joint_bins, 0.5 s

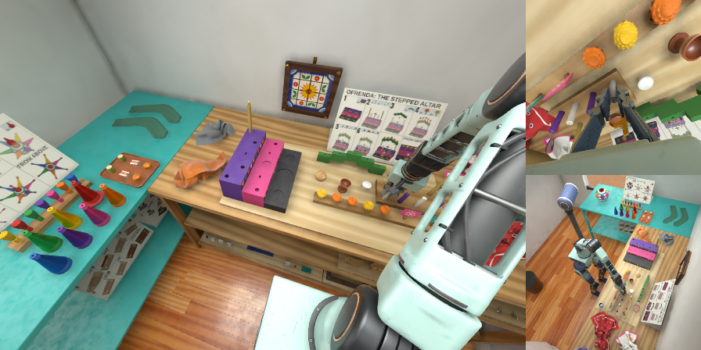R joints 19 44 -1 105 1 15 -2, 559 -184 82, 26 -9 -96, 31 95 -1, 15. Torso joints 442. Base. Camera -8 158 751, 59 19 -79, 30 -95 0

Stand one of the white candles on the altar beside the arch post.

126 115 127 130 128 139 130 0 128 128 128 128
